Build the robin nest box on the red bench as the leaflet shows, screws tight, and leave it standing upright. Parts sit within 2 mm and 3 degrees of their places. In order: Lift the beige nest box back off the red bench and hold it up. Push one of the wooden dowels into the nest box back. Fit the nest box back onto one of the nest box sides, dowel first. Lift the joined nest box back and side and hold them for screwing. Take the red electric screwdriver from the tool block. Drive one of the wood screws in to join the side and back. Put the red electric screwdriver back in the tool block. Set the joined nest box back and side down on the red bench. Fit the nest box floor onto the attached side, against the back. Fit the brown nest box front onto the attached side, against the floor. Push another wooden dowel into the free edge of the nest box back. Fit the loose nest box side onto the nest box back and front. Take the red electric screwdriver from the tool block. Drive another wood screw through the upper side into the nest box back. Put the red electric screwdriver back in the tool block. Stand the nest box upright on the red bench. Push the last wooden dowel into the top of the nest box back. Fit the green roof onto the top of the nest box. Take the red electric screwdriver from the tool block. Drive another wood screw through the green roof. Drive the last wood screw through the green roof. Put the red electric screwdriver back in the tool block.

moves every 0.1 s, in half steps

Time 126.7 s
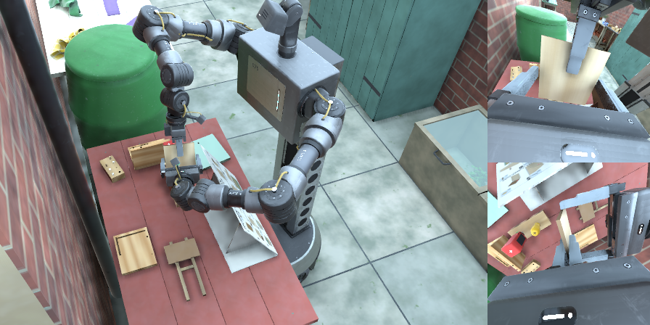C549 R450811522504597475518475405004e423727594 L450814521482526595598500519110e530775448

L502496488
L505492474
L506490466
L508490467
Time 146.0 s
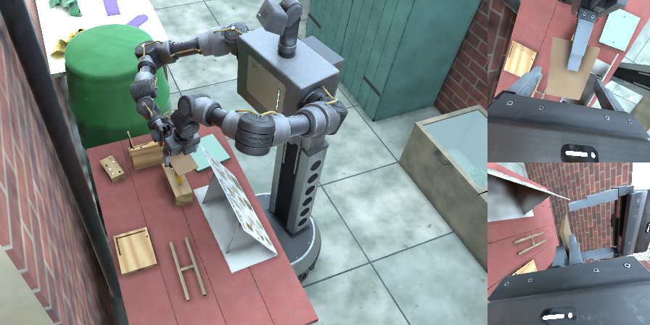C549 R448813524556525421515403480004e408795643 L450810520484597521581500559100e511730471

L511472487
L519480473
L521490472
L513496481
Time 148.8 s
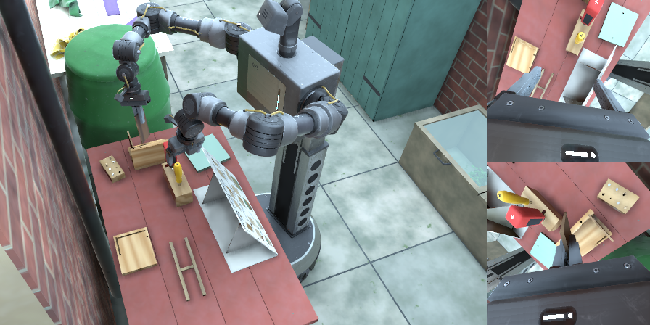C549 R402838588515594470406523524004e408767666 L454806515485597521581500559100e516727468

R459590559537578497500e494512483
R459590559537580499500e494516476
R461588558533578502500e493522474
R463582554530574505500e495528475
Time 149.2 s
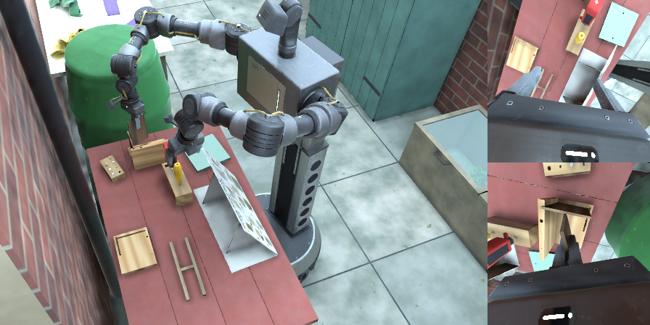C549 R393857600506599489434512574004e407770662 L454806515485597521581500559100e516727468

R471564545524558505500e496526477
R480544531516540504500e496520482
R490522515508522503500
hold
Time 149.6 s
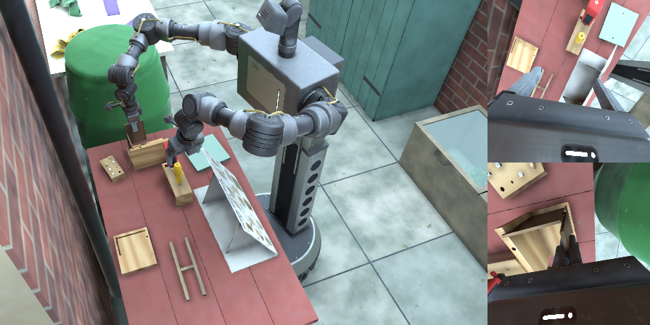C549 R389867607502600501461500592004e406774658 L454806515485597521581500559100e516727468

R502500501
hold
hold
R500506500
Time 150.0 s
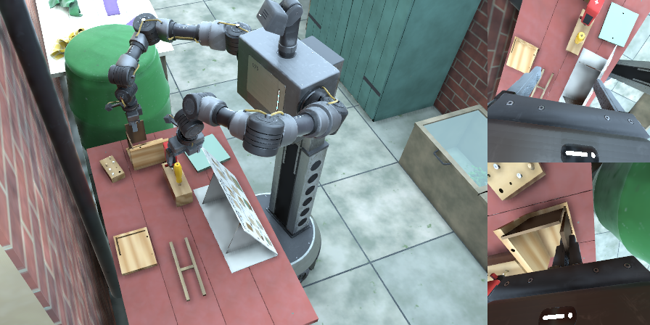C549 R389867607501600501461500592004e406774659 L454806515485597521581500559100e516727468

R498514499500498500500
R496522499500496500500
R494528498500494500500
R496526500
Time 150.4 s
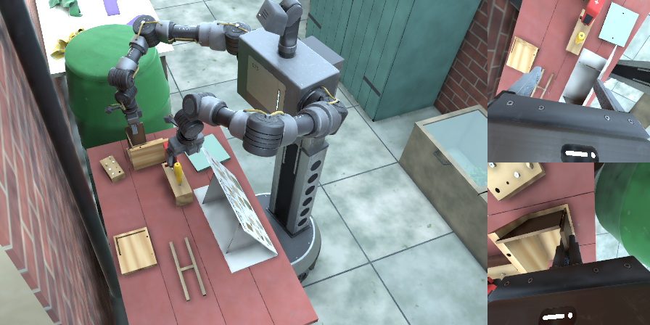C549 R388871607502600501459500591004e406777657 L454806515485597521581500559100e516727468

R497520501
R498508499500498500500
hold
hold
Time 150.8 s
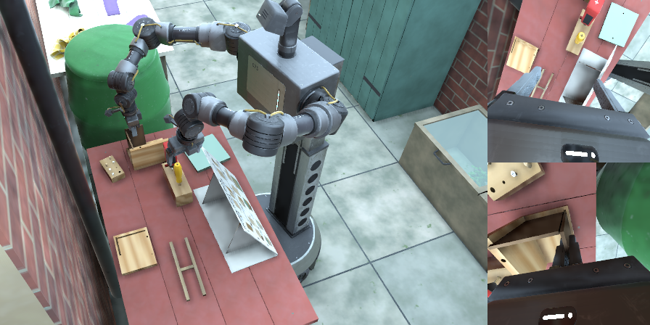C549 R388874607502600501457500590004e406778656 L454806515485597521581500559100e516727468

R500500500
R498502499500502500500
R498504499
R500504500
hold
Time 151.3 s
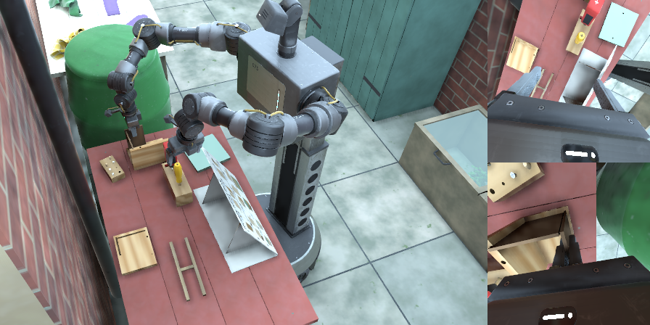C549 R387874606502600501458500591004e406778656 L454806515485597521581500559100e516727468

R503502499
R501502498498500499500
hold
R501500498
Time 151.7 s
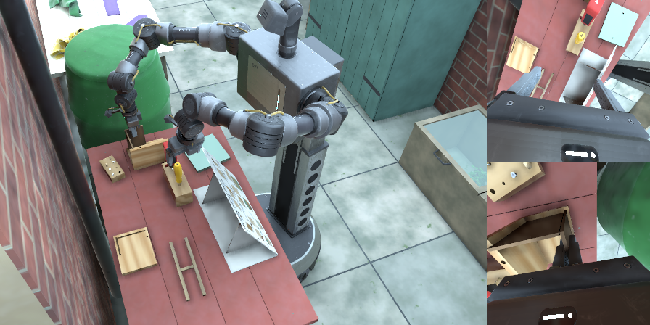C549 R387875606502600500458501591004e406779656 L454806515485597521581500559100e516727468

R503500499498500499500
R503500497496500499500
hold
R501500498500500500500
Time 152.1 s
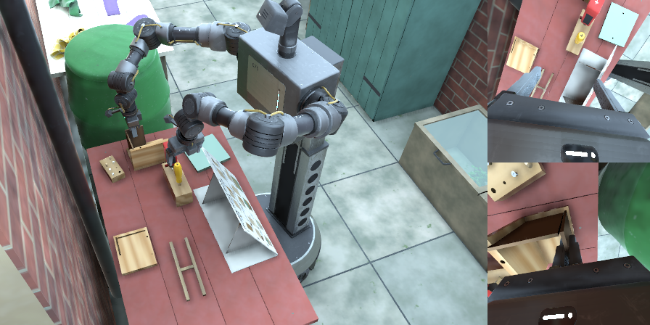C549 R388875606502600499458502591004e407779657 L454806515485597521581500559100e516727468

R500502500501500503500
R499504502
R501504503501500503500
R501504503
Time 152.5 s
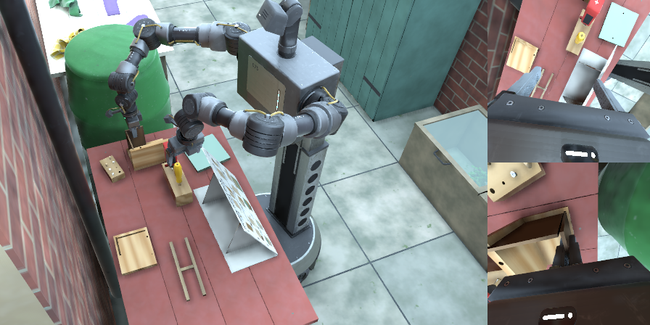C549 R388876606501600500458501591004e407779657 L454806515485597521581500559100e516727468

R501504503502500501500
R499504502502500501500
hold
hold
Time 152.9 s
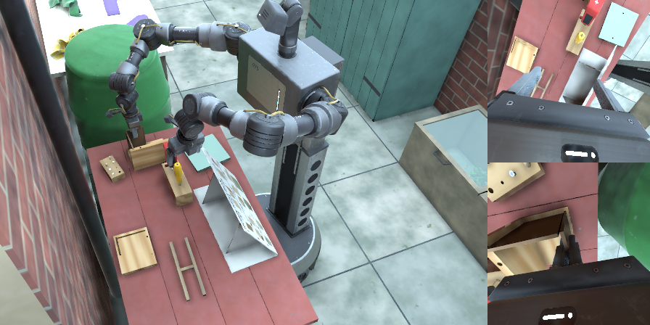C549 R388876606501600500458500591004e407779657 L454806515485597521581500559100e516727468

R499500502502500501510
R500498500502500501506
hold
hold
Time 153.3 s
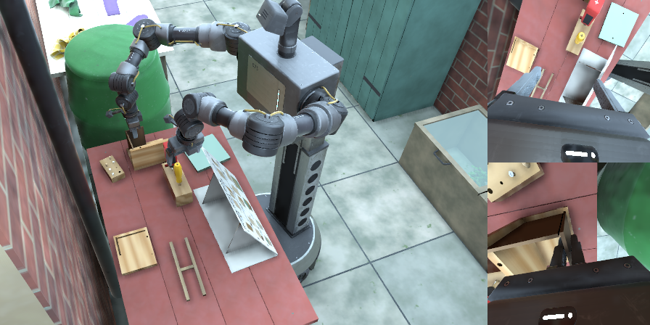C549 R388876606500600501458500591010e407779656 L454806515485597521581500559100e516727468

hold
R500500500500500500524
R500500500
hold
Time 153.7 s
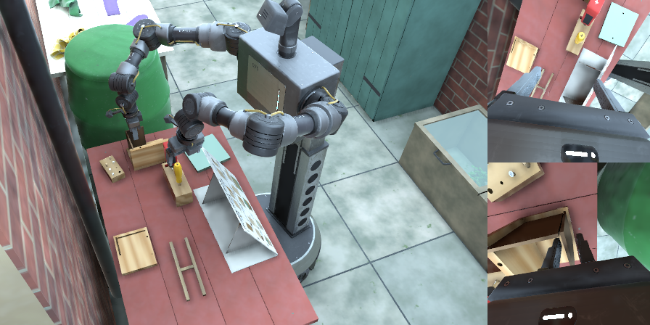C549 R388876606500600501458499591034e407779656 L454806515485597521581500559100e516727468

hold
R500496500
R502486501
R502470501
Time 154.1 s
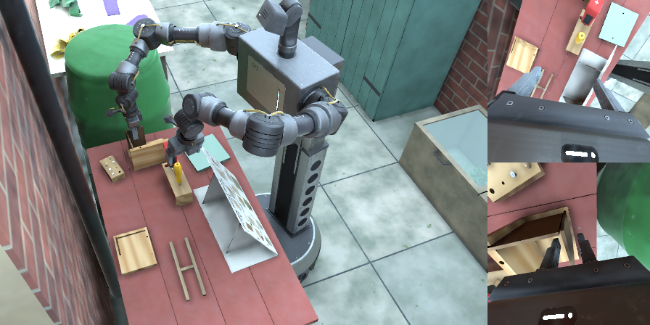C549 R388874606500600501458499591034e407779657 L454806515485597521581500559100e516727468

R500450500
R500436500
R500440500e499464508
R500456500e497464501
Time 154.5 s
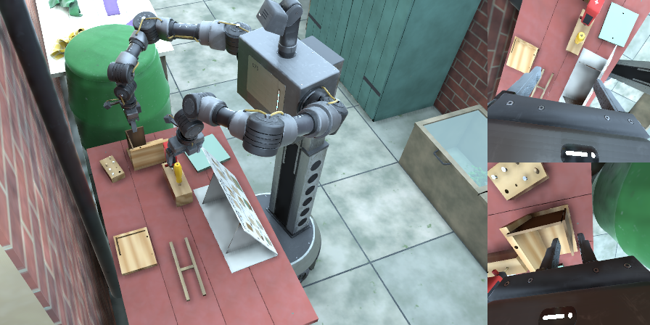C549 R388863606500600500458500591034e406773659 L454806515485597521581500559100e516727468

R500478500e500476500
hold
R500498500
hold
hold
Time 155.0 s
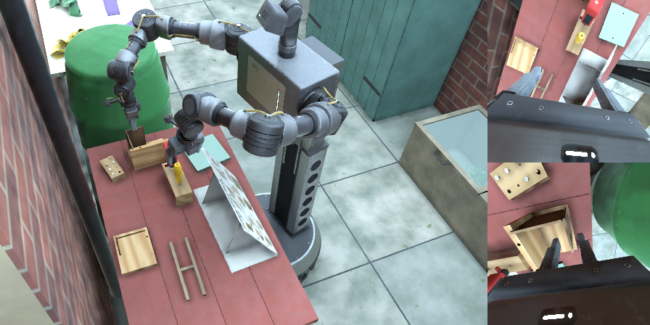C549 R388861606500600501458500591034e406770659 L454806515485597521581500559100e516727468

R486498486500496500488
R468498471498490499500e490486462
R443496451498482499500e486478433
R426498436499478502500
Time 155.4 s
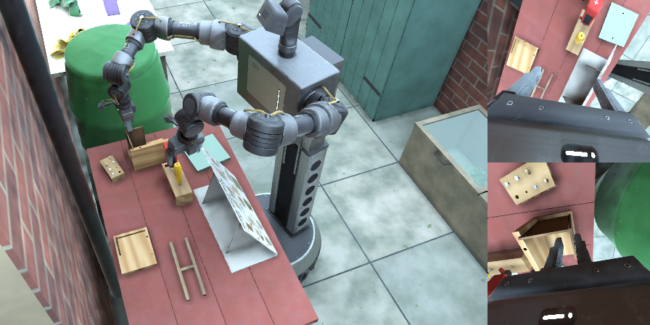C549 R382861601501600500452501588022e405768651 L454806515485597521581500559100e516727468

R421512430499478502500
R428534435499482502500
R441562446499488502500
R457580456
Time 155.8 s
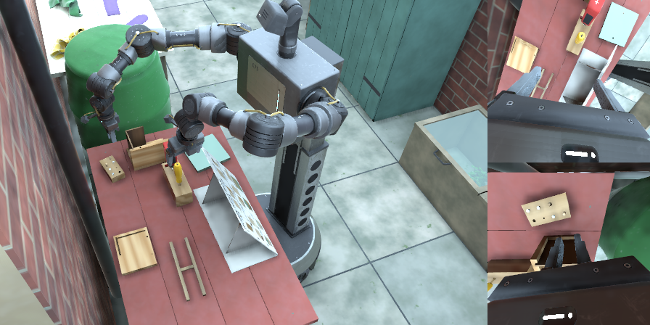C549 R367867588501600499441501581022e404772630 L454806515485597521581500559100e516727468

R472574471
R482554480
R491528490
hold
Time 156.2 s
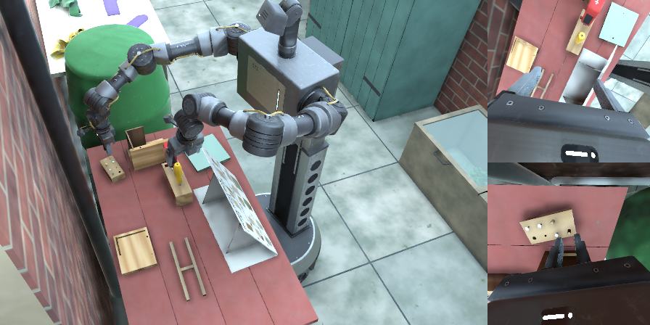C549 R363878583500600499441501581022e407782618 L454806515485597521581500559100e516727468

R501502503
hold
hold
hold
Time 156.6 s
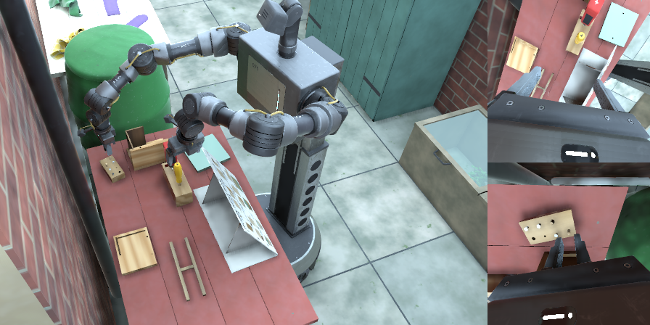C549 R363878584500600499441500581022e407782618 L454806515485597521581500559100e516727468

hold
R499500497
hold
hold
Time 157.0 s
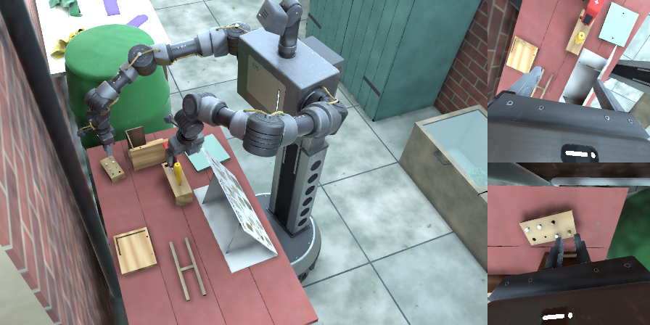C549 R363878583500600499441500581022e407782617 L454806515485597521581500559100e516727468

hold
R500522504
R502542505503500499500
R503544503
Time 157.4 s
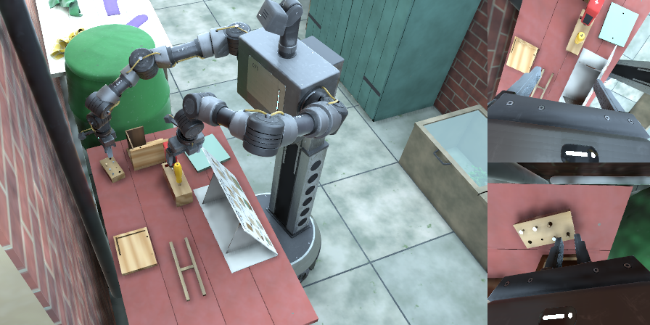C549 R363884584501600500441500581022e408785616 L454806515485597521581500559100e516727468

R503530499 L500500500
R499522502
R500520500
R500512500
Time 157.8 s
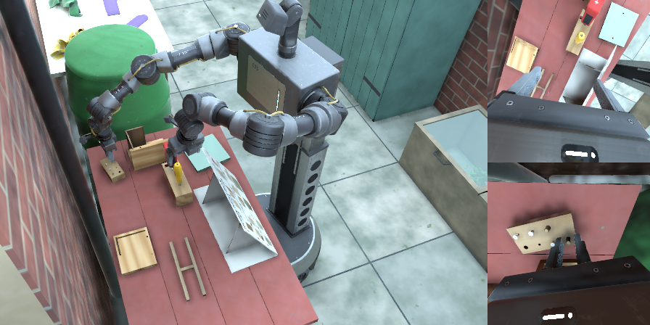C549 R363888584501600500441500581022e410790612 L454806515485597521581500559100e516727468

R502506501
hold
R500500500500500500478
hold
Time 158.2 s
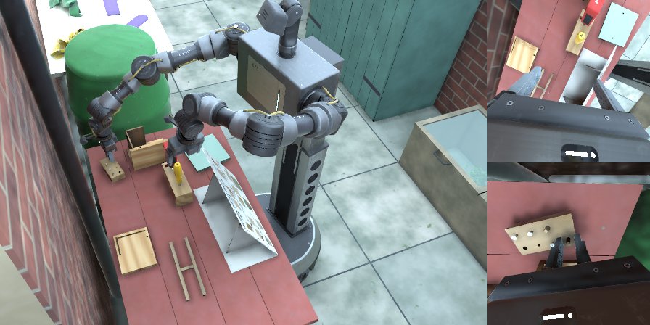C549 R363889584500600501441500581015e410790612 L454806515485597521581500559100e516727468

hold
hold
hold
hold
R500484500
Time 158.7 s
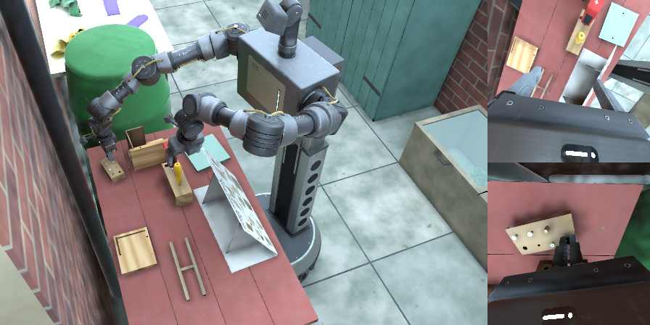C549 R363889584500600501441500581006e410790612 L454806515485597521581500559100e516727468

R500466500
R500456500
R502460501
R502474501
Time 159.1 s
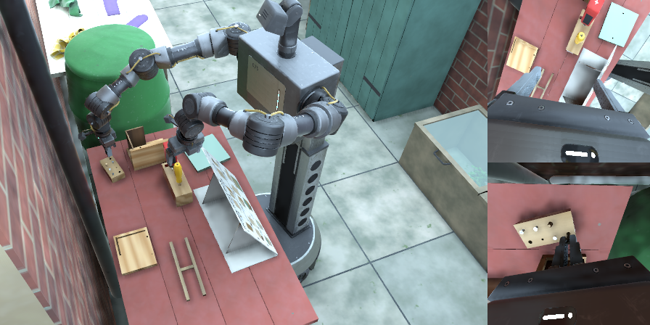C549 R363882584500600501441500581006e408785616 L454806515485597521581500559100e516727468

hold
hold
hold
R513480500500490500500
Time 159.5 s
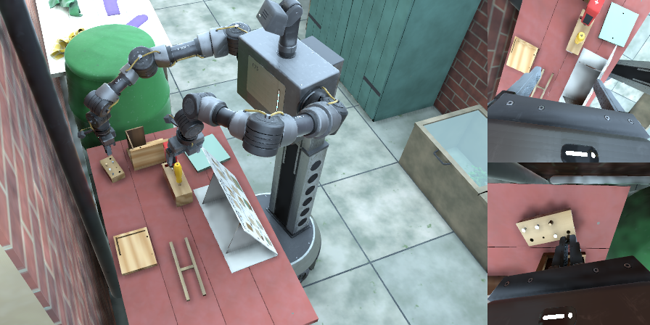C549 R363880584500600501441500581006e407784616 L454806515485597521581500559100e516727468

R528456500500478500500
R546422496498462499500e482428561
R562404495498450499500
R574396495500442500500
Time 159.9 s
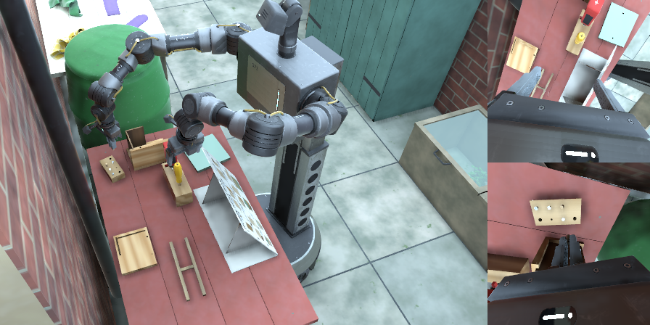C549 R371867583500600500424500564006e404772628 L454806515485597521581500559100e516727468

R584402493501440498500
R595434490501440498500
R604468489501444498500
R595494492501454498500
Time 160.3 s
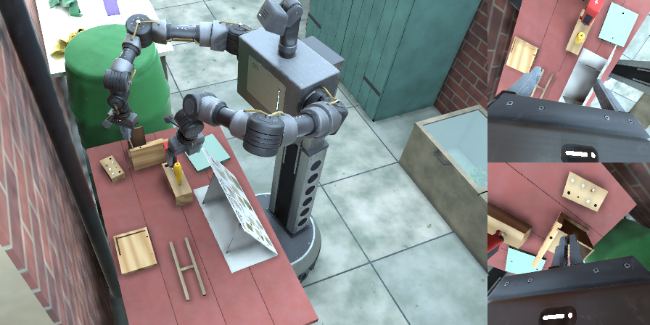C549 R389853582499600500404499528006e404761636 L454806515485597521581500559100e516727468

R571504492501466498500e500494500
R538506495e500496496
R516502497501494498500
hold
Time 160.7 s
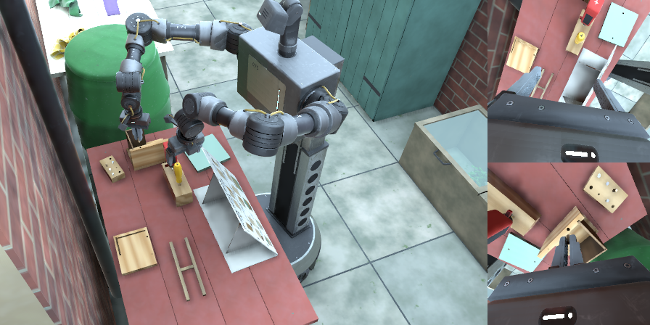C549 R399853581500600500401500514006e404760636 L454806515485597521581500559100e516727467

hold
hold
R500514500
R500530500
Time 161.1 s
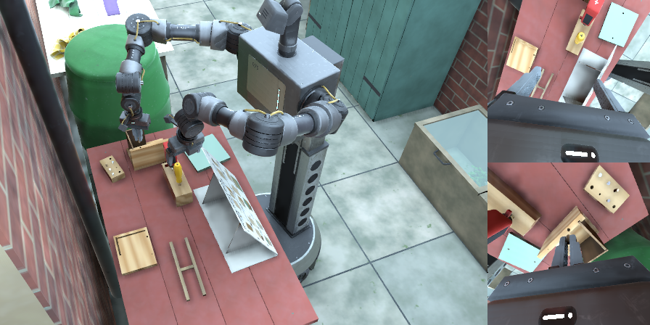C549 R399855581500600500401500513006e404761636 L454806515485597521581500559100e516727467

R500538500
R499534497497500501500
R499522497
hold
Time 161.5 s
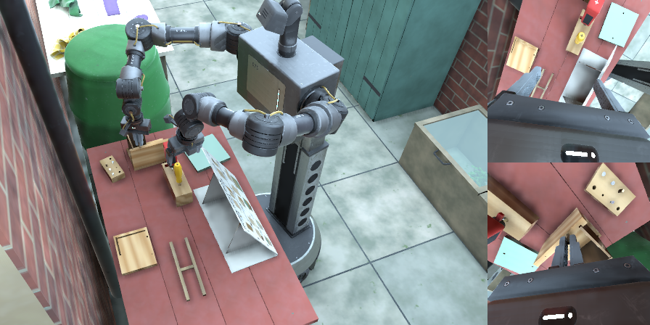C549 R399861580500600499401500513006e404766635 L454806515485597521581500559100e516727467

R500500500
hold
hold
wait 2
R502502501
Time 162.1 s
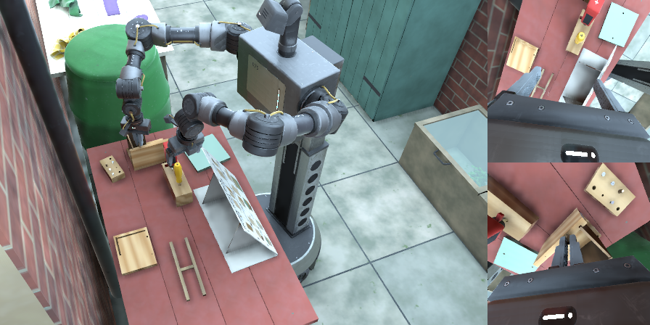C549 R399861580500600499401500513006e404766635 L454806515485597521581500559100e516727467

R502506501
R502512501
R500514500
R500512500
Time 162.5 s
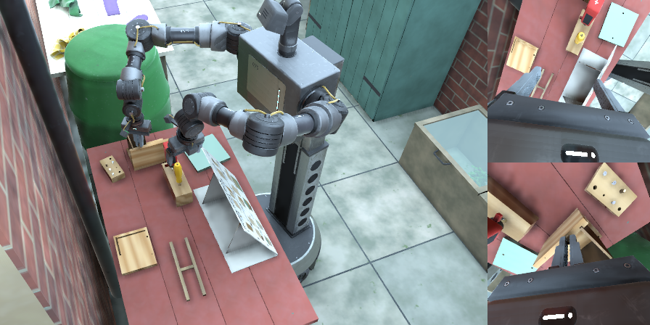C549 R399863580500600499401500513006e404767635 L454806515485597521581500559100e516727467

R500512500
hold
R499510502
hold
hold
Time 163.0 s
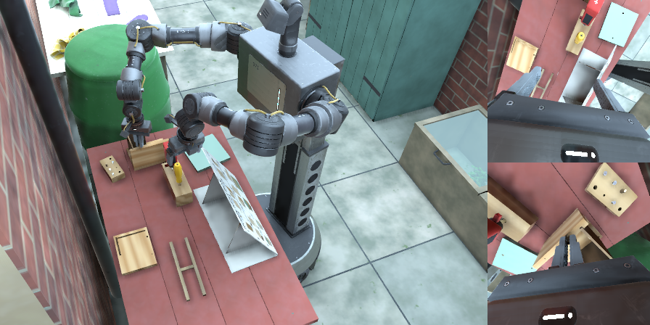C549 R399863580500600499401500513006e404767635 L454806515485597521581500559100e516727467

R499504502
R499502502500500500510
R499500502500500500509
hold
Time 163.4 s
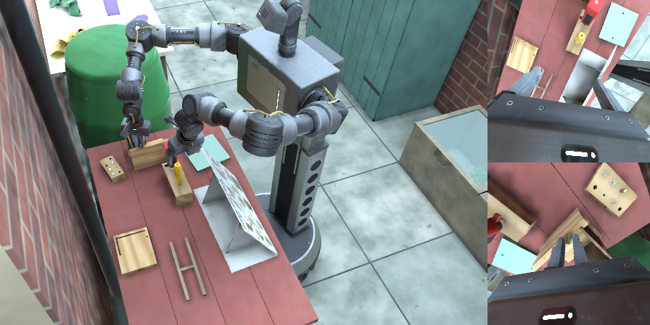C549 R399863581500600499401500513016e404767635 L454806515485597521581500559100e516727467

R502498501
hold
R501492498
R500484500
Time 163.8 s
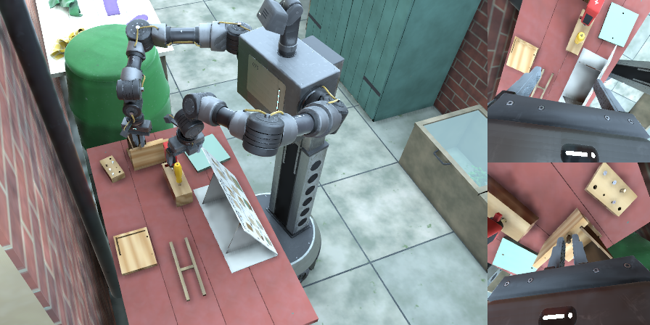C549 R399862580500600499401500513015e404767635 L454806515485597521581500559100e516727467

R500480500
R500482500
R500488500503500499500
R500494500
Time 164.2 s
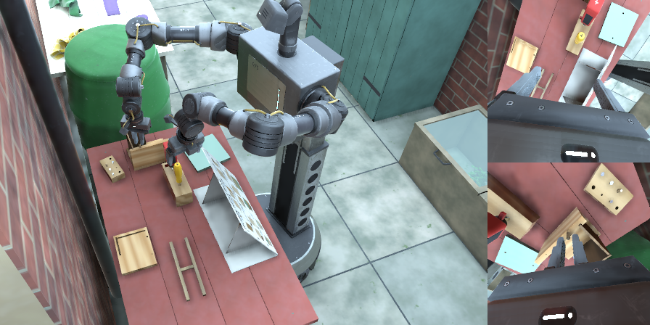C549 R399859581500600500401500514015e404765636 L454806515485597521581500559100e516727467

hold
hold
R500500500500500500485
hold
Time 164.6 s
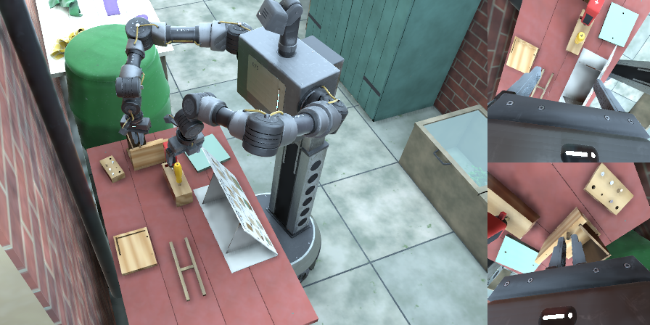C549 R399859580500600500401500513005e404765635 L454806515485597521581500559100e516727467

hold
hold
hold
R500508500
R500516500
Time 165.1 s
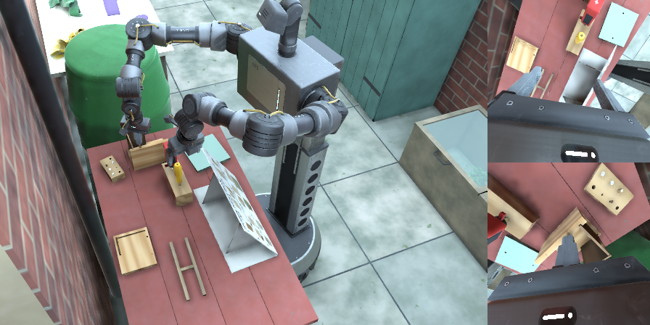C549 R399860580500600500401500513000e404765635 L454806515485597521581500559100e516727467

R500520500
R500522500
R499530502e498512495
R499534502
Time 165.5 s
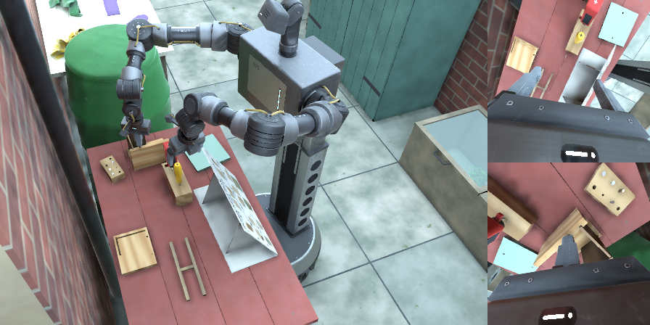C549 R399862580499600500401499513000e404766634 L454806515484597521581501559100e516727467

R499538502
R499542502
R499544504
R499546504
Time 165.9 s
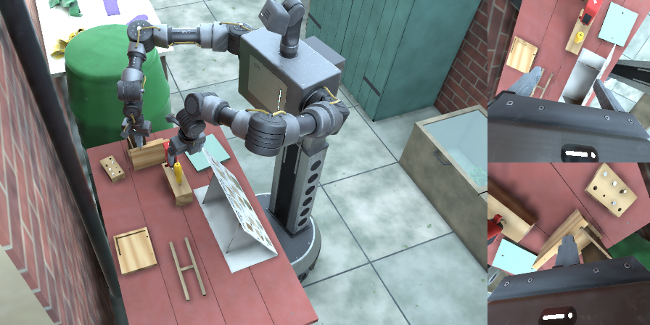C549 R399863580499600500401499513000e404767634 L455805515484597521581501559100e516727468

hold
hold
R498540506
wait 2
R498544506
R498546506
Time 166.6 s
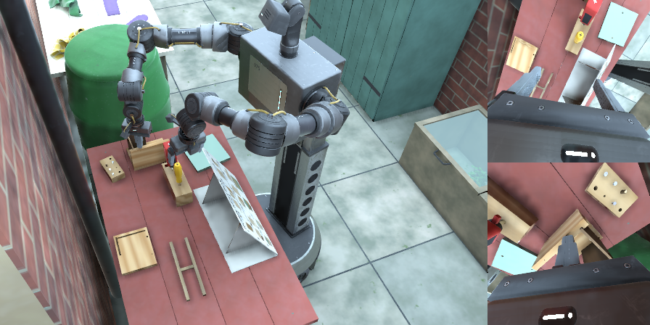C549 R399864580499600500401499513000e404768634 L455805515484597521581501559100e516727468

R498546506
R498546506
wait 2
R499498504
R494460498501500498500
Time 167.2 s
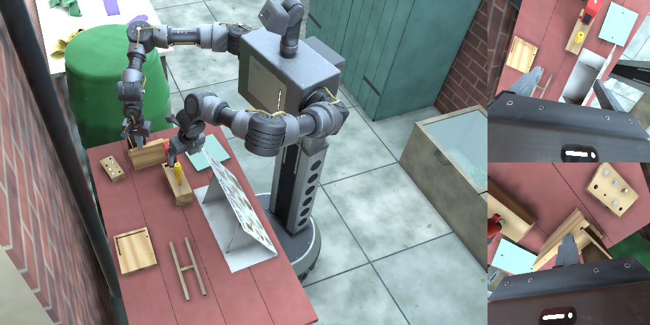C549 R399863580500600500401500513000e404768634 L454806515485597521581500559100e516727468

R467452475
R442470455499500502500e504478450
R429490444e506492427
R429498444e508502426
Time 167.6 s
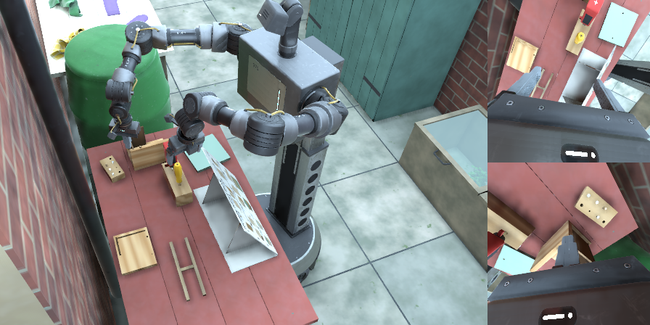C549 R388858571499600500401499513000e404764626 L454805515484597521581501559100e516727468

R450502462e505502451
hold
R496500500
hold
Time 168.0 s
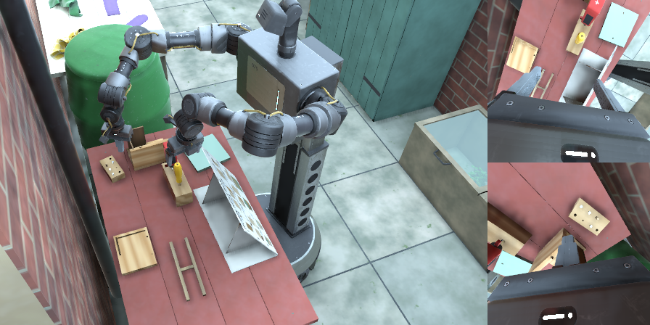C549 R383858568499600500401499513000e405764620 L453806515485597521581500559100e516727468

hold
hold
hold
R499502497
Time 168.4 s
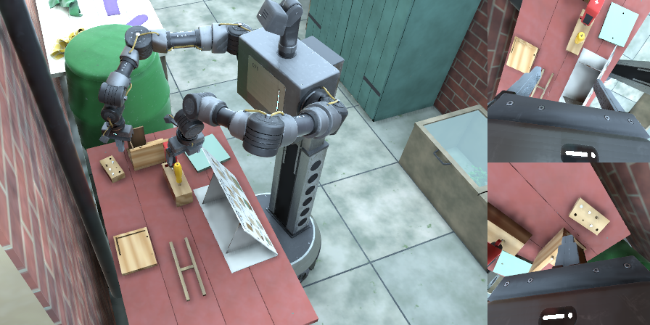C549 R383858568499600500401499513000e405764620 L454806515485597521581500559100e516727468

R500502500
hold
hold
hold
hold
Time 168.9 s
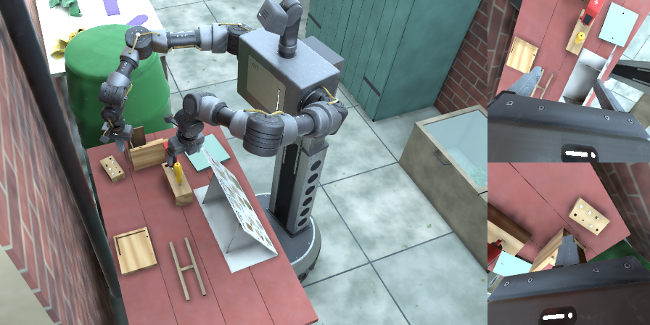C549 R383858568499600500401499513000e405764620 L454806515485597521581500559100e516727468

B500500502
R500500500 B500500507
B500500514
B500500522
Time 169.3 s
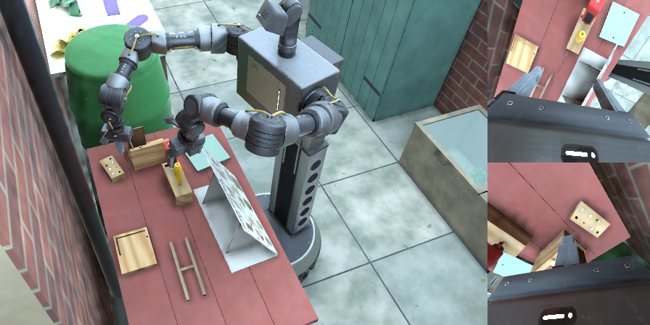C549 R383858565499600500401499511000e405764617 L455806513484597520580500560100e519727467

R501500496 L503500497 B500500530
B500500537
B500500544
R503498499 B500500549
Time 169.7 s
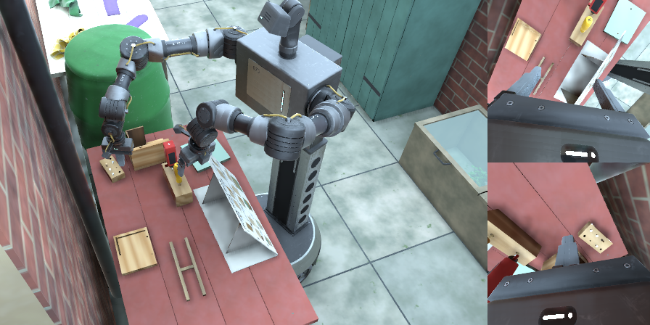C549 R387858546499600500400499500000e403764600 L465806503482597519573500569100e533727464

L503500499 B500500555
R501498498 B500500560
R501500498 B500500567
B500500570
